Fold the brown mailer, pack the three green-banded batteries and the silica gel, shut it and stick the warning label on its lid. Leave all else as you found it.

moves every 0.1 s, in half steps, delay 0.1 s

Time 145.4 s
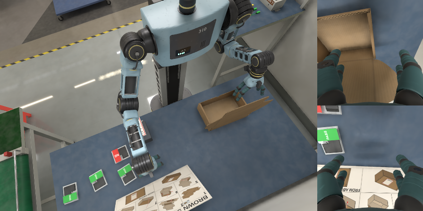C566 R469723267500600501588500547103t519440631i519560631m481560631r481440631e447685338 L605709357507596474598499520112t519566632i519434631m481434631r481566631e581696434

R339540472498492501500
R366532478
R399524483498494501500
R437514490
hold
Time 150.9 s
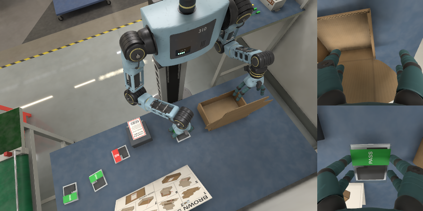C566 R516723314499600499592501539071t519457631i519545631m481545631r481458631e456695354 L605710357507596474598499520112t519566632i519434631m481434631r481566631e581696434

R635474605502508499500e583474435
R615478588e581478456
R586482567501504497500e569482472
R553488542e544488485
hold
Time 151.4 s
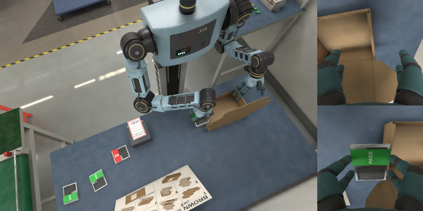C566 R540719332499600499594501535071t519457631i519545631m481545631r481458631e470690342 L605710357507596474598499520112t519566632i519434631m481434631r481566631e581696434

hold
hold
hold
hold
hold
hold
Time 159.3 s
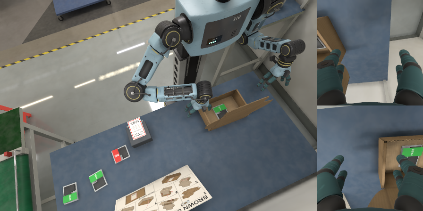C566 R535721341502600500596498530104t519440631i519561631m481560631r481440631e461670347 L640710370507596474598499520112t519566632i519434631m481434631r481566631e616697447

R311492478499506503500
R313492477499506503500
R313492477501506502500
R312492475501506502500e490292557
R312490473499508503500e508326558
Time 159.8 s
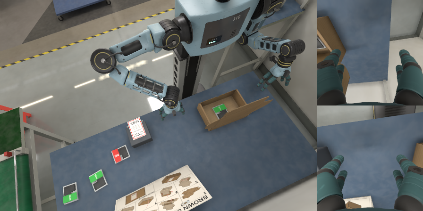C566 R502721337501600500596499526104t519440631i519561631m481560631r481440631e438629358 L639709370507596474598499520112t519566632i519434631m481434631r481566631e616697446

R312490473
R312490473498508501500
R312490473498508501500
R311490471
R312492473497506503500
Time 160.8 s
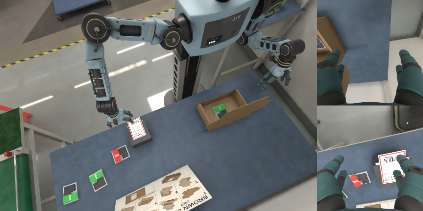C566 R430719327501600500598499517104t519440631i519561631m481560631r481440631e439603374 L639709370507596474598499520112t519566632i519434631m481434631r481566631e616696447

R471498498
hold
hold
hold
R501500502500502500500
hold
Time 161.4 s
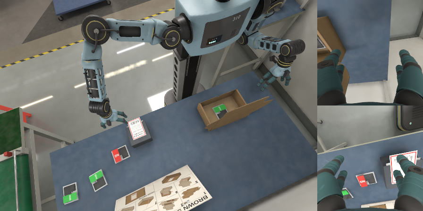C566 R424719327500600500598500518104t519440631i519561631m481560631r481440631e438605374 L639709370507596474598499520112t519566632i519434631m481434631r481566631e616696447

hold
hold
B498494505
B496484515
B493472526
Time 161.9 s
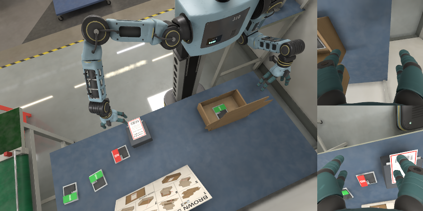C566 R424718325500600500598500518104t519440631i519561631m481560631r481440631e437605374 L639710371507596474598499521112t519566632i519434631m481434631r481566631e615696447

B490461534
R491504500 B488452541
B487446547
B487444550
B487443551
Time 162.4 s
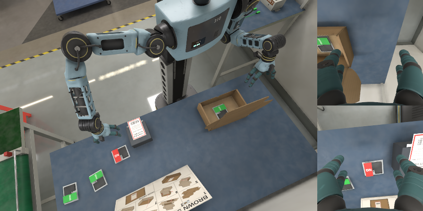C566 R415719305500600500595500531104t519440631i519561631m481560631r481440631e423605356 L622709380511596475594499535112t519566632i519434631m481434631r481566631e591696452

B488445549
B488449545
B489456539
B491466531
B494477521
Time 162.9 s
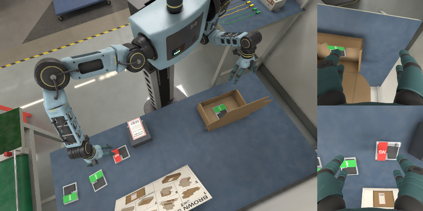C566 R410719279501600500589499546104t519440631i519561631m481560631r481440631e409605331 L601709387515596477587498549112t519566632i519434631m481434631r481566631e558696453

B497489511
hold
hold
hold
hold
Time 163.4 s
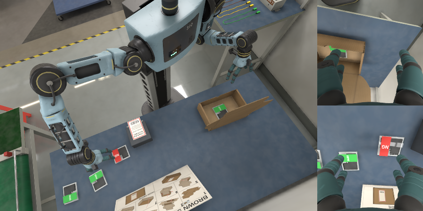C566 R411718275500600500587500549104t519440631i519561631m481560631r481440631e407605325 L599710389515596478585499552112t519566632i519434631m481434631r481566631e551696453

hold
hold
hold
hold
R493506488
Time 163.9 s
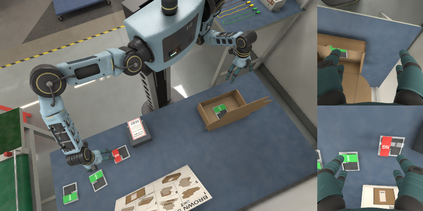C566 R410719275500600500587500549104t519440631i519561631m481560631r481440631e407605325 L599709389515596478585498552112t519566632i519434631m481434631r481566631e551696453

R481518471
R464534443
R452546425
R445552415
R446552412 L501500502
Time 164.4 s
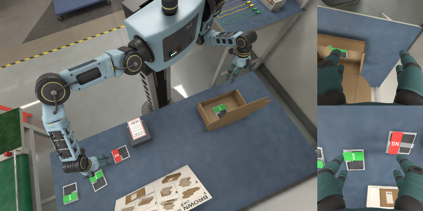C566 R405724267501600501587499549104t519440631i519561631m481560631r481440631e407613321 L598709389515596478585499552112t519566632i519434631m481434631r481566631e551696453

R455544426
R465534445
R479520468
R489510485
hold
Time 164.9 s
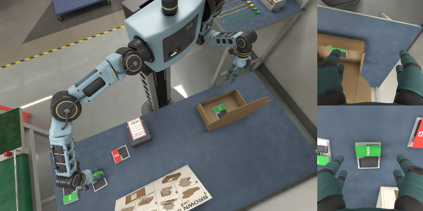C566 R397732254501600501587499549104t519440631i519561631m481560631r481440631e410628313 L599709389515596478585499552112t519566632i519434631m481434631r481566631e551696453

hold
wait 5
R502496504
hold
hold
hold
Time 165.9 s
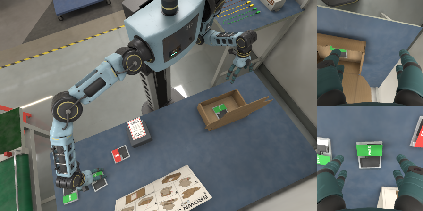C566 R397732254500600500587500549104t519440631i519561631m481560631r481440631e411629313 L599709389515596478585499552112t519566632i519434631m481434631r481566631e551696453

R502520499t500504500i500496500m500496500r500504500
R505542496
R505562496t500504500i500496500m500496500r500504500
R505566496498498501500t500504500i500496500m500496500r500504500
R504564498t500504500i500496500m500496500r500504500
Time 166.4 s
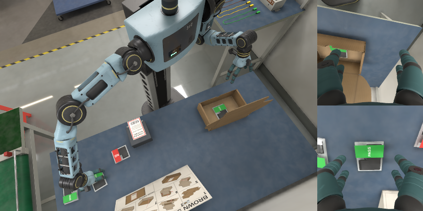C566 R398738253501600500587499549096t519444631i519556631m481556631r481444631e412633311 L599709389515596478585499552112t519566632i519434631m481434631r481566631e551696453

R503556501t500504500i500496500m500496500r500504500
R501538502t500504500i500496500m500496500r500504500
Rt500504500i500496500m500496500r500504500
Rt500504500i500496500m500496500r500504500
Rt500504500i500496500m500496500r500504500
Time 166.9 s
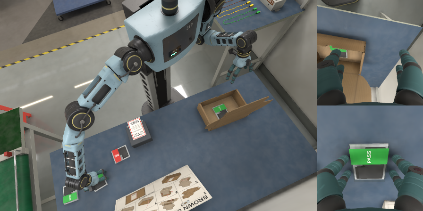C566 R398747253500600500587500550084t519451631i519551631m481550631r481450631e416642309 L599709389515596478585499552112t519566632i519434631m481434631r481566631e551696453

Rt500504500i500496500m500496500r500504500
Rt500504500i500496500m500496500r500504500
Rt500504500i500496500m500496500r500504500
Rt500504500i500496500m500496500r500504500
Rt500499500i500496500m500501500r500504500
Rt500501500i500498500m500498500r500502500
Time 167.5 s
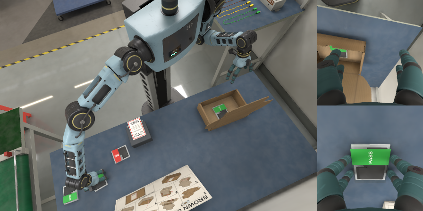C566 R398747253500600500587500550074t519455631i519546631m481546631r481455631e416642308 L599709389515596478585499552112t519566632i519434631m481434631r481566631e551696453

Rt500505500i500493500m500492500r500507500
Rt500509500i500487500m500486500r500512500
Rt500510500i500486500m500485500r500514500
hold
R501494502
R502472504
R508448508r500513499
R541432530500502500500
R580430554
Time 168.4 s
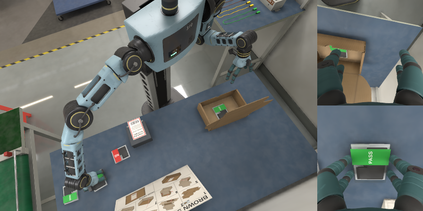C566 R398745253500600500587500550071t519457631i519545631m481544631r481457631e415639309 L599709389515596478585499552112t519566632i519434631m481434631r481566631e551696453

R619434577500504500500
R643440593
R657446600501504497500
R661450604501504497500
R664452605501504497500
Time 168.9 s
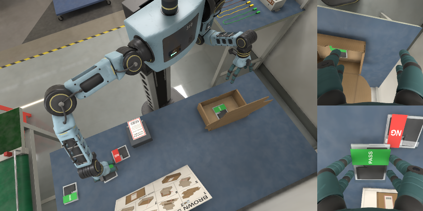C566 R418732265499600499588501548071t519457631i519545631m481544631r481457631e408620316 L599709389515596478585498552112t519566632i519434631m481434631r481566631e551696453

R665452607502504499500
R665452607502504499500
R664452605501504497500
R662452606501504497500
R661452604501504497500
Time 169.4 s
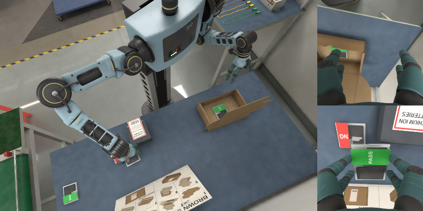C566 R449723285499600499589501545071t519457631i519545631m481544631r481457631e409613318 L599709389515596478585498552112t519566632i519434631m481434631r481566631e551696453

R662452606501504497500
R661454604501504497500
R661452604499504498500
R658452603499504498500
R660452602499506498500e606674438
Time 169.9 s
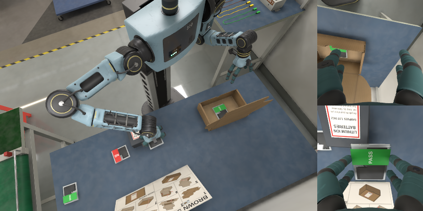C566 R480715304499600500590501543071t519457631i519545631m481544631r481457631e412626311 L599709389515596478585498552112t519566632i519434631m481434631r481566631e551696453

R659452601
R660452602500504500500
R660452602500504500500
R664460601e719586477
R665474598499504498500e720528480
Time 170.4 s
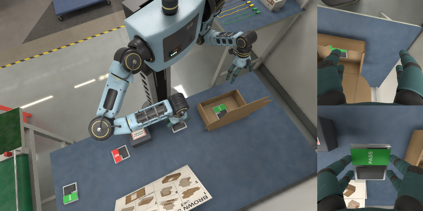C566 R511706323499600500592501540071t519457631i519545631m481544631r481457631e439659301 L599709389515596478585498552112t519566632i519434631m481434631r481566631e551696453

R667496587e708496492
R665518574499502498500e688494516
R664538561499502498500
R665550553501504497500
R664558551
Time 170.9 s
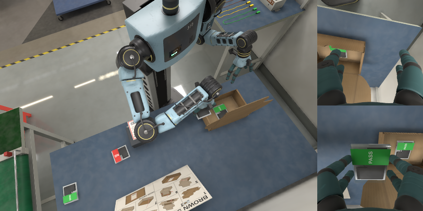C566 R543706338499600499593501537071t519457631i519545631m481544631r481457631e478663301 L599710389515596478585498552112t519566632i519434631m481434631r481566631e551696453

R660564546501504497500
R645578543
R624592535500502496500
R585610524
R545622513
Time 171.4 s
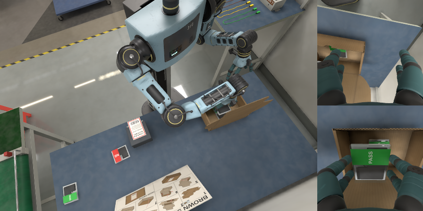C566 R573719346498600500594502535071t519457631i519545631m481544631r481457631e503665316 L599710389515596478585499552112t519566632i519434631m481434631r481566631e551696453

R517612504
R502594499
R497572499
R495554498
R497534499
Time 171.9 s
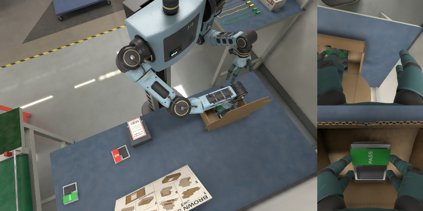C566 R579738348499600500594501535071t519457631i519545631m481544631r481457631e507669326 L599710389515596478585499552112t519566632i519434631m481434631r481566631e551696453

hold
hold
hold
hold
hold
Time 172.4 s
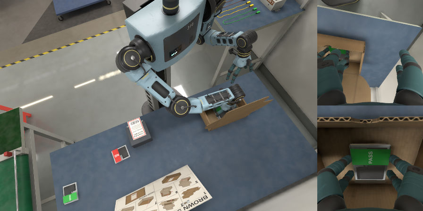C566 R579743348500600500594500535071t519457631i519545631m481544631r481457631e507671327 L599710389515596478585499552112t519566632i519434631m481434631r481566631e551696453

hold
R496500500
R495500498
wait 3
Rt500506500i500490500m500490500r500510500
Rt500502500i500497500m500497500r500503500
Rt500499500i500501500m500501500r500499500
Rt500497500i500503500m500503500r500497500
Rt500495500i500505500m500505500r500495500
